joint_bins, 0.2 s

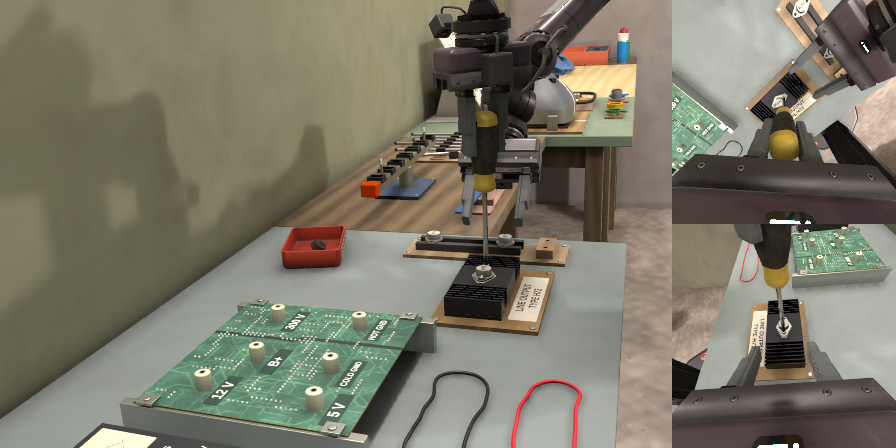R joints 74 69 -111 105 -21 25 -136, 427 -157 89, 11 78 -61, 99 -14 0, 60. L joints 110 -6 -113 84 -67 22 123, 437 -92 203, 0 0 -100, -85 -52 0, 30. Torso joints 730. Base. Camera 421 832 397, 21 -93 -30, -98 -20 -8

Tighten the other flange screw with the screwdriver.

128 128 128 128 128 128 128 140 142 124 114 135 148 139 47 1 128 128 128 128
